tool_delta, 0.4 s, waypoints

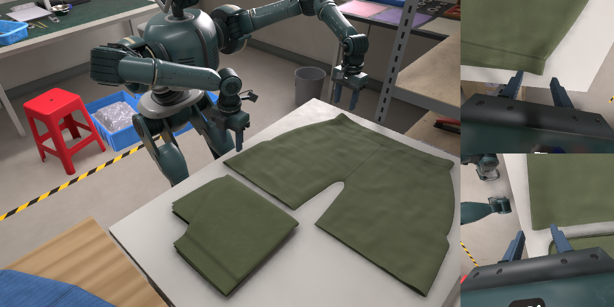R -24 648 840, 0 100 1, 76 1 -65, 52. L 375 650 1054, 0 100 1, -61 0 79, 55. Base. Camera 1525, -3 63 77, 100 4 0

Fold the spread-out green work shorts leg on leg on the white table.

R498506513500500511500 L499493512500500488497
